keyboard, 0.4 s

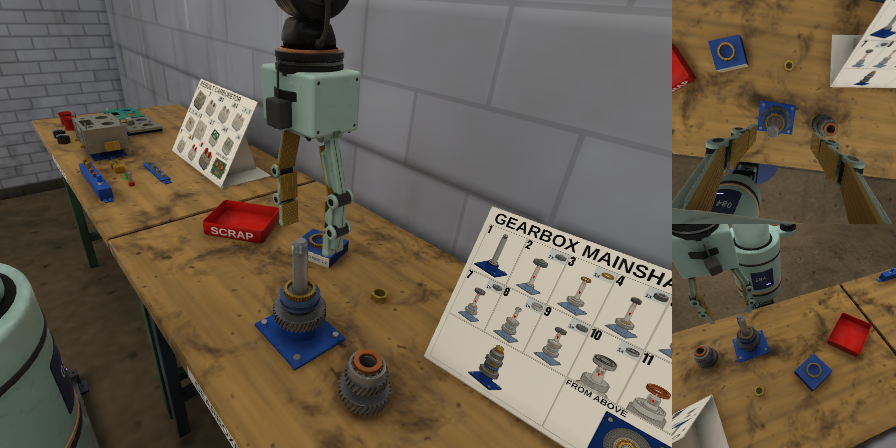R -25 326 559, 2 100 -2, 64 -3 -76, 104. Camera 578, 3 50 87, 100 -5 0

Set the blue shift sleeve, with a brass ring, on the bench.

> a11 f78 w13
